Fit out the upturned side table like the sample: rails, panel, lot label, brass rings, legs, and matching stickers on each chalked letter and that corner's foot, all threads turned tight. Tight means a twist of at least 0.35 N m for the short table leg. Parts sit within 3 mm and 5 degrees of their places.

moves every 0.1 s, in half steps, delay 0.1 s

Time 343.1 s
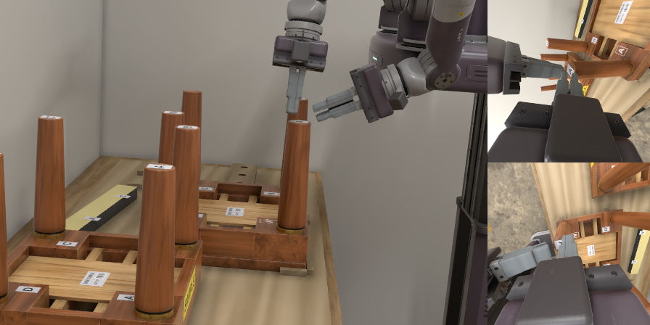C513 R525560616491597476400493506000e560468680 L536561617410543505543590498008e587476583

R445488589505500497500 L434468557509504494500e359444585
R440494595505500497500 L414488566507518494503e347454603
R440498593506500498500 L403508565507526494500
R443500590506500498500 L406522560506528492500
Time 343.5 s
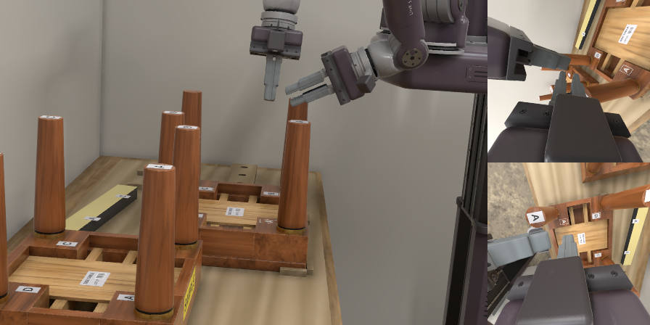C513 R514558634494598479400495505000e554462688 L521557629413547513547588501013e561467598

R447498589506500500500 L411536555506526490500
R449498590506502500500 L415544554506522490504
R448496592 L417554553507518488500
R447498595504500501500 L421560552507514486500
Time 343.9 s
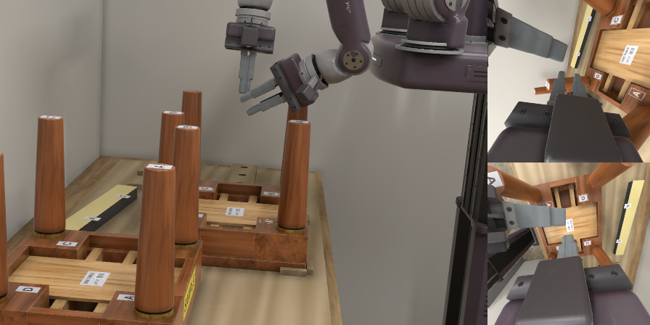C513 R502558652494598483400495506000e548459697 L502565640420551530553585496017e541466615

R448498592504500501500 L423564552505512486500
R448498592504500501500 L425566551505508486500
R450498592504500501500 L428568550505506486500
R450496594504500501500 L431566551505504486500
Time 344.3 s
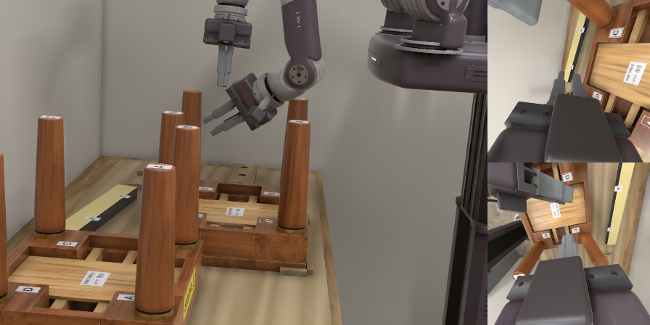C513 R491558671494599485400495505000e541458707 L485578651427557538560580496017e528475627

R450496594 L430564556505504486500
R450498594502502501500 L431562560503504487500
R452498593503502503500 L432560564501506487500
R454498591503500503500 L433558566499506488500
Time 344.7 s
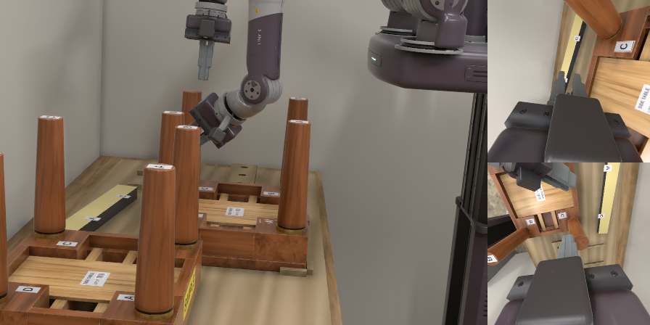C513 R480557690494599487400494506000e536458717 L470591664434562542567574496017e520485638

R464498574 L433554567497506488500
R475498552502500501500 L434552569495506491500
R488496526 L436554571494506491500
L442558569494506491500
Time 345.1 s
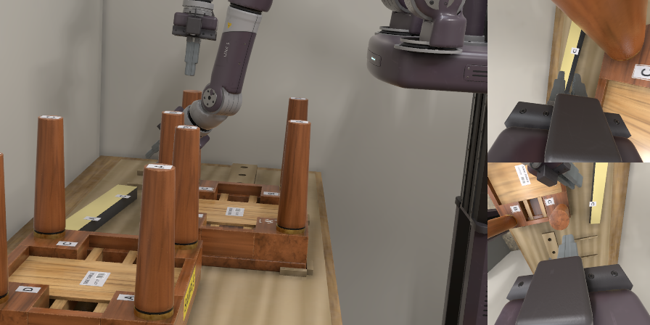C513 R472557704493599488400493506000e532460725 L455603679441567544572569492017e516497650

L449566565490506494500
L458572561487502497500
L474564544487498499500
L488550524489496499500
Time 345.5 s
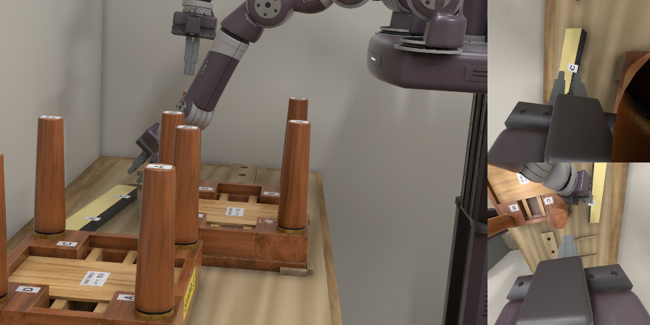C513 R472557704492599488400493506000e532460725 L445616694445572542575565486017e515514660

L496532507
L501520498
L502510493
L502506493
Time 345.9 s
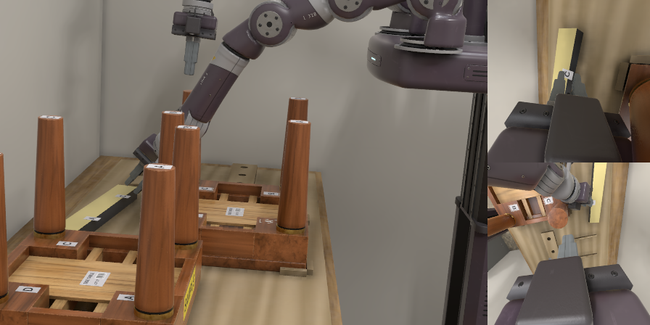C513 R472557704492599488400493506000e532460725 L444623696445574538575564484017e517524664

L501502498
L504502499
L504500499
hold
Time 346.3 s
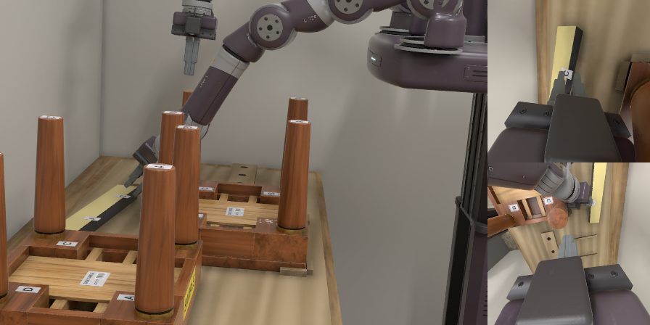C513 R472557704492599488400493506000e532460725 L444624696445574538575564485017e518525664

hold
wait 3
R504500499 L506496498
L507496496
hold
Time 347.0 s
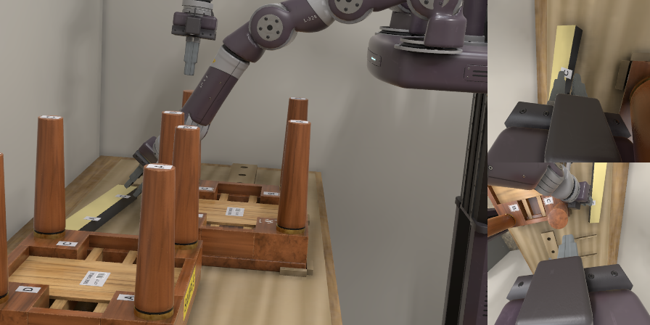C513 R472557704492599488400493506000e532460725 L444624695445574538575564484017e518525664

hold
hold
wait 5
L495506505
L489516511
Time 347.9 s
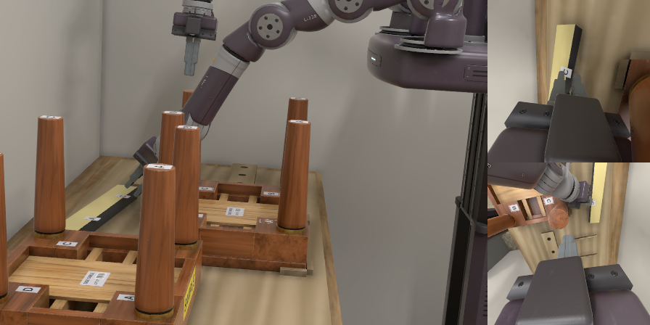C513 R472557704492599488400493506000e532460725 L444624695445574538575564485017e517525663

L488522509502502499500
L491518505
L494512502500500500500
L496506501
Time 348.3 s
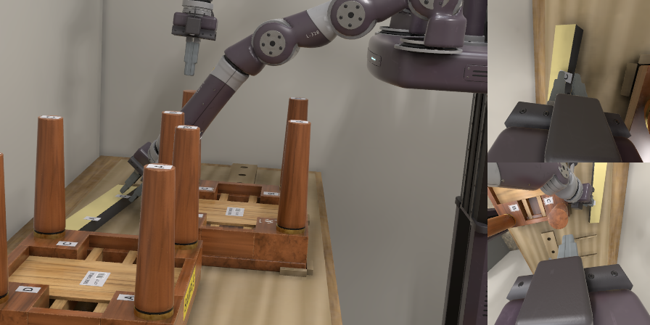C513 R472557704492599488400493506000e532460725 L441628697445574539575564484017e520534663

L498498501
L500490500
L498482501
L498476501
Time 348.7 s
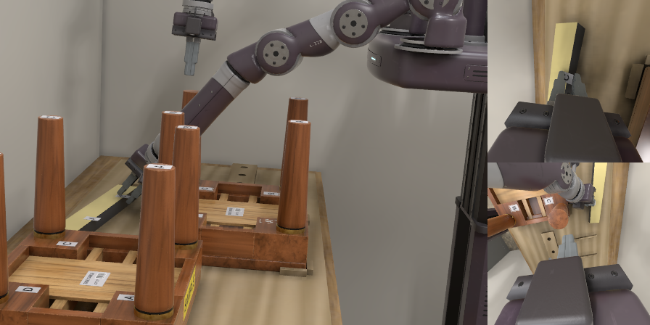C513 R472557704492599488400493506000e532460725 L440628697445574539575564485017e521537663

L498474501
L502480501
L502488501
hold
